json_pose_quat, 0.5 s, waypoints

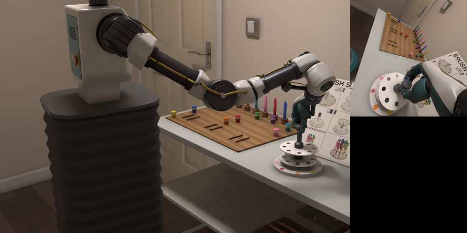R 575 -323 153, 0 0 -100, 36 93 0, 25, tips 15 26 125, 24 66 126, 6 65 126, -10 40 66, -22 39 60. Base. Camera -415 -1450 691, 40 86 -32, 90 -43 -3
{"arm": {"position": [0.575, -0.323, 0.153], "rotation": [0.002, -0.182, -0.983, -0.001], "gripper": 0.025, "thumb": [0.015, 0.026, 0.125], "index": [0.024, 0.066, 0.126], "middle": [0.006, 0.065, 0.126], "ring": [-0.010, 0.040, 0.066], "little": [-0.022, 0.039, 0.060]}, "base": [0.000, 0.000, 0.000]}

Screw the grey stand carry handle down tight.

{"arm": {"position": [0.574, -0.322, 0.152], "rotation": [0.003, -0.602, -0.798, -0.002], "gripper": 0.007, "thumb": [0.017, 0.048, 0.117], "index": [0.022, 0.053, 0.122], "middle": [0.006, 0.055, 0.121], "ring": [-0.010, 0.040, 0.062], "little": [-0.021, 0.039, 0.057]}}
